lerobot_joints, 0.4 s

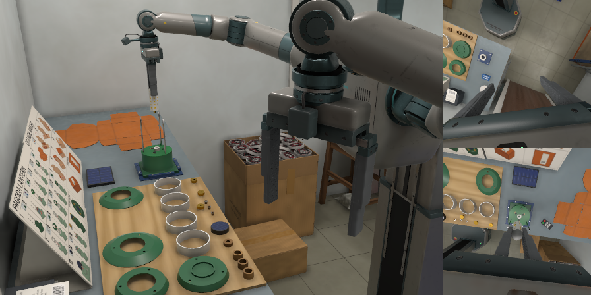R joints 112 71 -104 71 -85 99 -4, 561 -675 324, -1 1 -100, 4 -100 -1, 27. L joints 126 72 -100 106 -72 110 -111, 478 476 438, 0 0 -100, -54 84 0, 128. Torso joints 765. Base. Camera 748 1001 770, -24 -90 -38, -96 26 -2
{"right_j1.pos": 111.7, "right_j2.pos": 71.5, "right_j3.pos": -104.2, "right_j4.pos": 70.5, "right_j5.pos": -85.1, "right_j6.pos": 98.6, "right_j7.pos": -3.8, "right_grip.pos": 21, "left_j1.pos": 126.4, "left_j2.pos": 72.3, "left_j3.pos": -100.0, "left_j4.pos": 106.4, "left_j5.pos": -72.1, "left_j6.pos": 110.1, "left_j7.pos": -110.6, "left_grip.pos": 100, "t1.pos": 764.9, "forward.pos": 0.0, "left.pos": 0.0, "turn_left.pos": 0.0}

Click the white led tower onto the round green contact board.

{"right_j1.pos": 101.7, "right_j2.pos": 72.5, "right_j3.pos": -105.6, "right_j4.pos": 70.9, "right_j5.pos": -85.3, "right_j6.pos": 87.1, "right_j7.pos": -4.6, "right_grip.pos": 13, "left_j1.pos": 126.4, "left_j2.pos": 72.3, "left_j3.pos": -100.0, "left_j4.pos": 106.4, "left_j5.pos": -72.1, "left_j6.pos": 110.1, "left_j7.pos": -110.6, "left_grip.pos": 100, "t1.pos": 765.1, "forward.pos": 0.2, "left.pos": 0.1, "turn_left.pos": 0.0}
